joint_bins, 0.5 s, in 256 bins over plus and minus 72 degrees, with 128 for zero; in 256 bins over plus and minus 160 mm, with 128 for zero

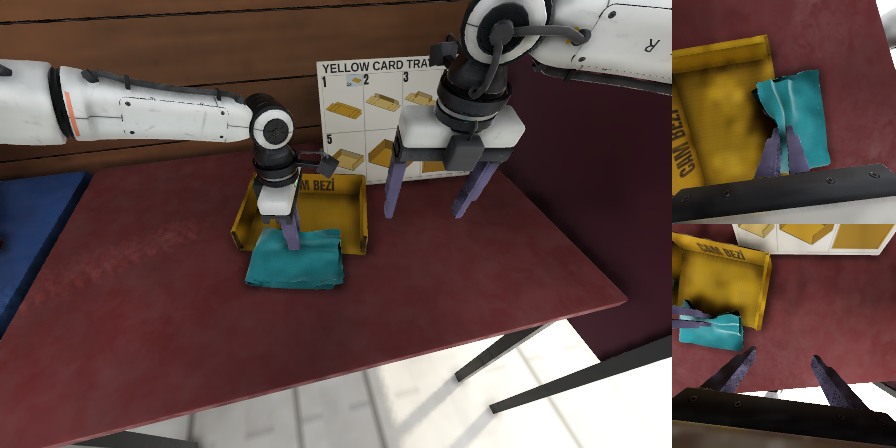R joints 106 37 -95 105 -82 90 -112, 458 -142 182, 10 0 -99, 0 -100 0, 100. L joints 101 20 -116 84 106 -69 -35, 498 85 47, -2 -4 -100, -100 6 2, 11. Torso joints 329. Base. Head 0 49. Camera 148 0 496, 66 0 -75, 0 -100 0

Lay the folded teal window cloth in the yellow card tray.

128 128 128 128 128 128 128 200 115 119 137 86 134 124 97 4 128 128 128 128 128 128
